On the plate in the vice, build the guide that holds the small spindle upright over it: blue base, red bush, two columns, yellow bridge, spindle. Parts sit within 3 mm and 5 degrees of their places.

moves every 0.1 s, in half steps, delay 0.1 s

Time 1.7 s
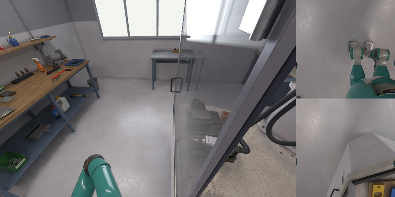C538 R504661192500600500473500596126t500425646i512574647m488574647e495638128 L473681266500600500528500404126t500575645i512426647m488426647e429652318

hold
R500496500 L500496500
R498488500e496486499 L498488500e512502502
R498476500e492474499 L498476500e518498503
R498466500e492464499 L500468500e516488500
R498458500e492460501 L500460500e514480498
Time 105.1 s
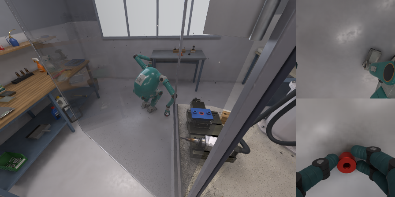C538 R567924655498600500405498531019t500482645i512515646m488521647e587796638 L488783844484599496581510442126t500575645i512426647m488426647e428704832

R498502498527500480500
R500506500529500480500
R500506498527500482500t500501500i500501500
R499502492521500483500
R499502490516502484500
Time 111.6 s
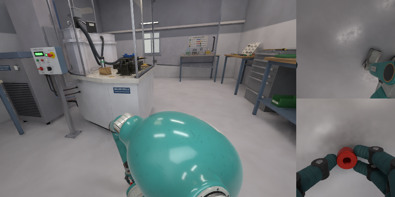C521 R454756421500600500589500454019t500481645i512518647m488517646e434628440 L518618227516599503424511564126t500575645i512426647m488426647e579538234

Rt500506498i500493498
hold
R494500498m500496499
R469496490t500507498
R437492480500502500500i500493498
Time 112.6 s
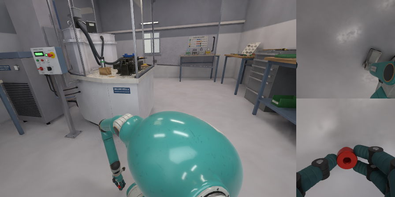C521 R429750411500600500587500452018t500482645i512518647m488516646e420622433 L518618227516599503424511564126t500575645i512426647m488426647e579538234

R413462448500506500500
R417456444500508500500
R422450443500508500500
R432444439500510498500
R438438436500510500500
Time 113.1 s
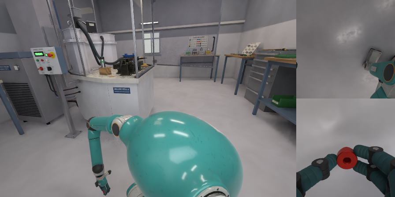C521 R408740398500600500584500446018t500482645i512518647m488516646e406612424 L518618227516599503424511564126t500575645i512426647m488426647e579538234

R448432434500512500500
R454426435500512500500
R464424434500512500500
R470422434500514500500
R476418432500516500500
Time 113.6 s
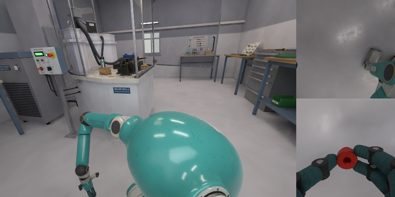C521 R394718379500600500577500436018t500482645i512518647m488516646e400600420 L518618227516599503424511564126t500575645i512426647m488426647e579538234

R484416435500516498500
R492412435500516498500
R496410438500516500500
R502410440500516500500
R506410442500516500500e493470489
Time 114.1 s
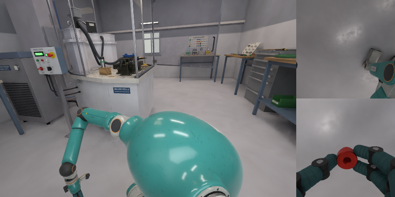C521 R391695361500600500566500425018t500482645i512518647m488516646e398590418 L518618227516599503424511564126t500575645i512426647m488426647e579538234

R510410443500516500500e491472485
R514408445500518500500
R517408449500518498500
R521406451500518498500
R523404453500518500500
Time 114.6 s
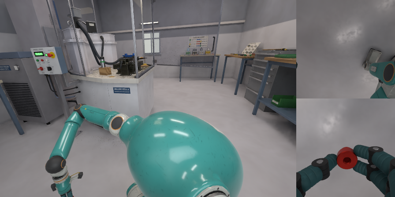C521 R394672347500600500554500416018t500482645i512518647m488516646e396583415 L518618227516599503424511564126t500575645i512426647m488426647e579538233

R525406458502518500500
R529404460502518498500
R531402462500518498500
R532402466500516500500e486476469
R532402470500516500500e488468467
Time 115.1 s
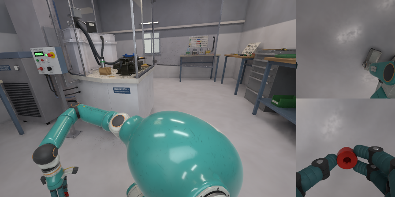C521 R402643335500600500537500407018t500482645i512518647m488516646e393579409 L518618227516599503424511564126t500575645i512426647m488426647e579538233

R534400476500518500500
R535400480500518498500
R537400486502516498500
R534398494502514500500
R534398502500514500500
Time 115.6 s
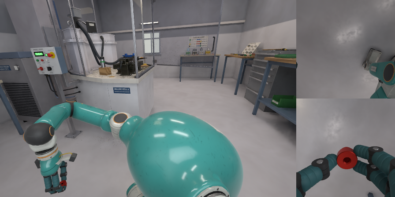C521 R412615330500600500522500403018t500482645i512518647m488516646e390571400 L518618227516599503424511564126t500575645i512426647m488426647e579538234

R531402510500514498500
R525416516500510498500
R519436519500506500500e510468503
R509464513
hold
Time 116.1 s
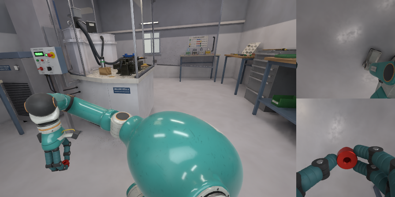C521 R419594333500600500513500401018t500482645i512518647m488516646e391561397 L518618227516599503424511564126t500575645i512426647m488426647e579538234

R500500500
hold
R500500500
R500496500 L500496500
R500490500e498498494 L500490500e500490500
R500484500e498494494 L500484500e498482500
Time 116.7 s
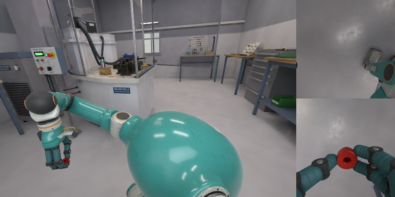C521 R419592333500600500513500401018t500482645i512518647m488516646e392560397 L518617227516599503424511564126t500575645i512426647m488426647e579538234

R500478500e500488494 L500478500e498476498
R500470500e502482496 L500472500e500470498
R502464500e504472496 L500464502e500464498
R502458500e506466498 L502458502e502460498
R502452500e506462498 L502454500e504458498
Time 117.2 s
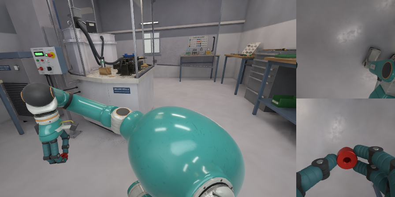C521 R419586333500600500513500401018t500482645i512518647m488516646e392556396 L518611227516599503424511564126t500575645i512426647m488426647e579531234

R502446500e506460496 L500448500e504456498
R500450500500500502500e508460499 L500450500e504458496
R500458500e508462503 L500458500e502460494
R500462500e508462505 L500462500e502460494
R500464500e508464505 L500464500e503462492
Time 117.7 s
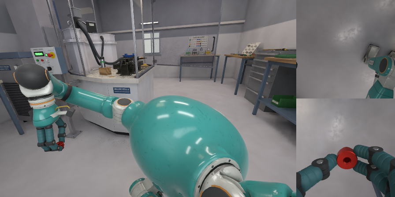C521 R419572333499600500513500401018t500482645i512518647m488516646e394545395 L518597227516599503424511564126t500575645i512426647m488426647e580519233

R500462500e510462505 L500462500498500502500e503462492
R500460500e510458505 L500460500e503460492
R500458500e510456505 L500458500e501458492
R500456500e510456505 L498458500e501460492
R500460500e510460505 L498460500e501464492
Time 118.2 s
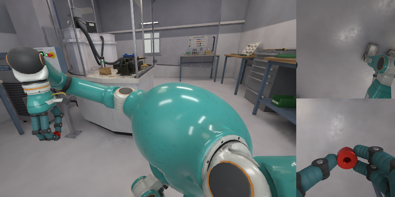C521 R419561333499600500513500401018t500482645i512518647m488516646e396534396 L518586227516599502424511564126t500575645i512426647m488426647e581508231

R500462500e508462505 L500462500e501466492
R500460500e508462503 L500460500e502464494
R500458500e508460503 L500460500e500464494
R500460500e508462503 L500460500e501466492
R500462500e508462503 L500462500e501466492
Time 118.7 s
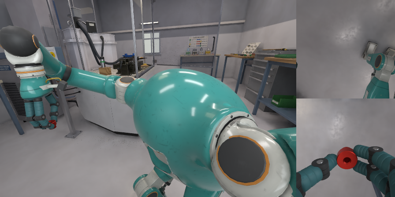C521 R419550334499600500513500401018t500482645i512518647m488516646e399523397 L518575227516599502424511564126t500575645i512426647m488426647e581498229

R500458500e508460503 L500460500e500466494
R500458498e506460500 L500460500e500466494
R500456498e506460500 L500456500e500466494
R498458500e506460502 L500458500e500466494
R498458500e506460502 L500458500e500466494
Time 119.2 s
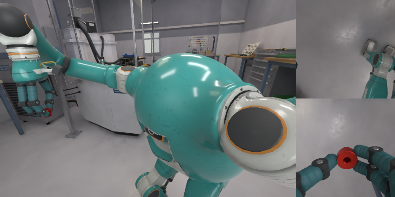C521 R419538333499600500513500401018t500482645i512518647m488516646e400512397 L518564227516599502424511564126t500575645i512426647m488426647e582489227

R500456500e506458500 L500456500e500466496
R500456500e506458500 L500458498e500468496
R500458500e504462500 L500458500e500470496
R500458498e504462500 L498458500e500470496
R500462500e504464500 L500462500e500470496
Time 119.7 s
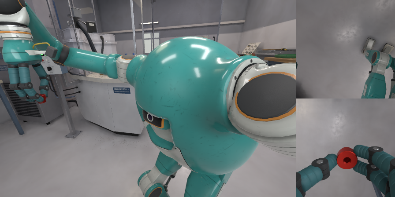C521 R419527333499600500513500401018t500482645i512518647m488516646e402501398 L518552227516599502424511564126t500575645i512426647m488426647e582480226

R500460500e504464502 L500462500e500470494
R500458500e506460502 L500458500e500470494
R500458500e506458502 L500458500e502470494
R500456500e506458500 L500456500e502470494
R500456500t500506498i500492497e506458500 L500456500e502470494
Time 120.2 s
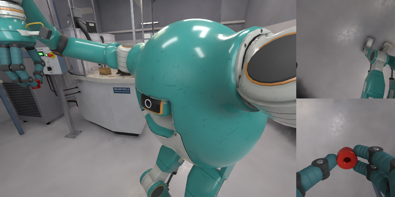C521 R419516333499600500513500401018t500482645i512518647m488516646e403491398 L518541227516599502424511564126t500575645i512426647m488426647e582472225

R500456500e506458502 L500458500e503472492
R500456500e508458503 L500458500e503474492
R500456500e508458503 L500458500e503478490
R502462500e510458505 L502460500e503482488
R502458500e512454505 L500458500e503484488
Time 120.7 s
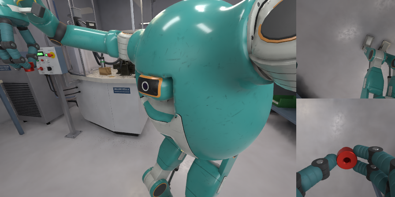C521 R419504333499600500513500401018t500481645i512518647m488516646e405479398 L518529227516599502424511564126t500575645i512426647m488426647e583464222

R500460500e512458505 L500460500e501490486
R500466500e512462505 L500466500e499496484
R500470500e515460509 L500472500e499502484
R498480500e512470507 L500480500502500500500e497506488
R498488498e508484503 L502488500e497508492
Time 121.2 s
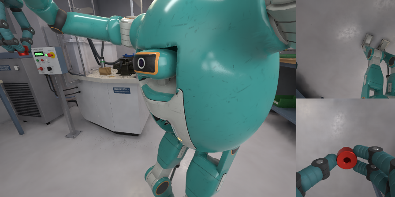C521 R419494333499600500513500401018t500481645i512518646m488516646e408468399 L518520227516599502424511564126t500575645i512426647m488426647e583462219

R500496498500500498500e502500498 L500494500500500498500
R500494500 L498496500
hold
R500496500 L500496500
hold
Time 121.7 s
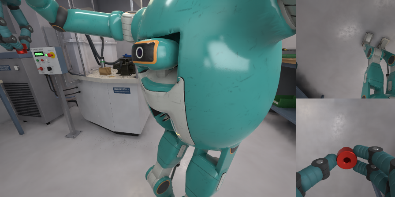C521 R419493333501600500513500401018t500481645i512518646m488516646e409466400 L518518227517599503424511564126t500575645i512426647m488426647e582464217

hold
B499500500
B495499500
B488497500
B480495500
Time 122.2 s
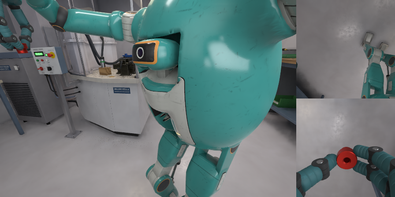C521 R419493334500600500513500401018t500481645i512518646m488516646e410466400 L519518227517599503424511564126t500575645i512426647m488426647e583464218

B473493499
B466492499
B460490499
B454488499
B448487499
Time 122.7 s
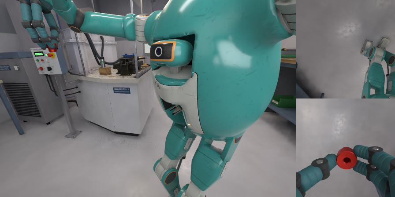C521 R432493347500600500513500401018t500481645i512518646m488516646e421466412 L531518241517599503424511564126t500575645i512426647m488426647e594464229

B443486499
B440485499
B436484499
B434484499
B433483499
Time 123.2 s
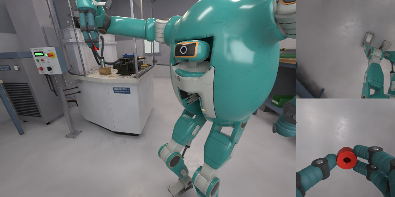C521 R455493373500600500512500401018t500481645i512518646m488516646e443466437 L553518266517599503424511565126t500575645i512426647m488426647e615464253

B431483499
B431483499
B432483499
B434484499
B436484499
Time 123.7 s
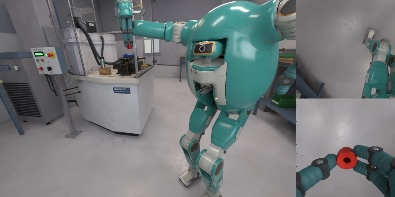C521 R482493402500600500512500401018t500481645i512518646m488516646e470466465 L580518294517599503425511565126t500575645i512426647m488426647e641464281

B439485499
B442486499
B447487499
B453488499
B459489499
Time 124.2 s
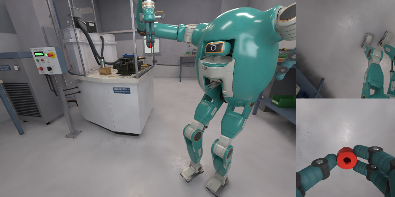C521 R504492426500600500512500401018t500481645i512518646m488516646e493466490 L602518318516599503425511565126t500575645i512426647m488426647e664464305

B464491499
B471493500
B478495500
B486497500
B493498500
